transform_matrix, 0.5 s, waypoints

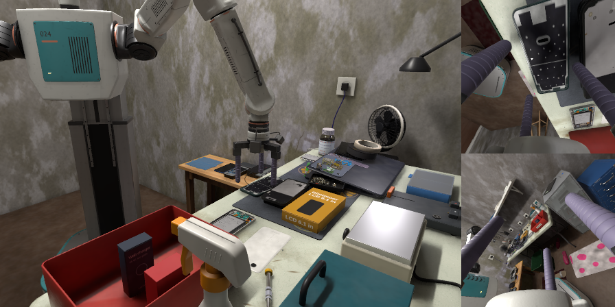R 543 -477 387, 65 75 -7, 75 -66 -8, 116. L 365 618 32, 1 1 -100, 79 62 2, 114. Camera 1222 437 396, -95 10 -31, 11 99 1
right matrix: 0.103 0.751 0.653 0.543 -0.001 -0.656 0.755 -0.477 0.995 -0.078 -0.066 0.387; gripper: 0.116
left matrix: -0.618 0.786 0.013 0.365 0.786 0.618 0.009 0.618 -0.001 0.016 -1.000 0.032; gripper: 0.114

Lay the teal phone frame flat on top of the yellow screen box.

right matrix: 0.104 0.751 0.652 0.543 0.000 -0.656 0.755 -0.477 0.995 -0.079 -0.068 0.387
left matrix: -0.618 0.786 0.021 0.366 0.786 0.618 0.013 0.618 -0.003 0.024 -1.000 0.013
